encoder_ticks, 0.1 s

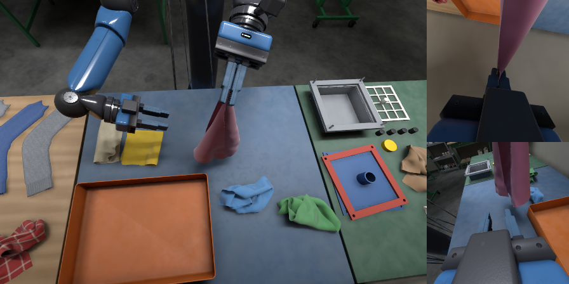R joints 14 8 77 66 -102 -101, 462 -108 200, -2 93 -38, 100 2 0, 32. L joints -24 -6 134 -9 -67 -163, 519 54 401, 85 -22 -47, 18 97 -14, 6. Torso joints 840. Base. Camera 738 10 704, -39 5 -92, 0 100 6
2212,2135,2927,2798,883,898,32,1774,1981,3571,1945,1291,193,6,840,0,0,2048

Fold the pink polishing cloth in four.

2193,2152,2906,2789,875,888,32,1776,1974,3580,1953,1290,186,5,840,0,0,2048
